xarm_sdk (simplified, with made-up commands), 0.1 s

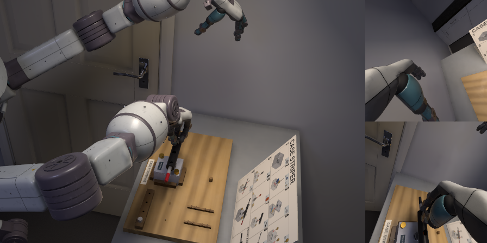R 784 22 164, 3 3 -100, 72 70 4, 4, tips 22 45 153, 34 69 155, 9 70 154. L 939 194 478, -16 34 -93, -99 -4 16, 119, tips 21 14 152, 30 -130 154, 6 -130 154. Base. Camera 548 -1090 1157, 17 76 -63, 98 -17 6
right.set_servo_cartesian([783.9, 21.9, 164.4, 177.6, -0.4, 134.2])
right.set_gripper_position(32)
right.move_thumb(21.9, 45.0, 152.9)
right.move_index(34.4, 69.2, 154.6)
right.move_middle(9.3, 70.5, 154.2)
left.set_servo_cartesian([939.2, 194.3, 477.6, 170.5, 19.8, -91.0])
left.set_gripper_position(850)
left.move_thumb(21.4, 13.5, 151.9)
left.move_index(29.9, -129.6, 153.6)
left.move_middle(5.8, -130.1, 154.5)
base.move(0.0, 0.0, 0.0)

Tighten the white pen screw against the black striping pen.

right.set_servo_cartesian([783.1, 21.9, 163.4, 177.6, -0.4, 118.0])
right.set_gripper_position(0)
right.move_thumb(22.6, 53.7, 150.6)
right.move_index(33.1, 64.9, 153.4)
right.move_middle(9.0, 65.3, 152.2)
left.set_servo_cartesian([939.5, 194.8, 477.1, 170.5, 19.8, -91.0])
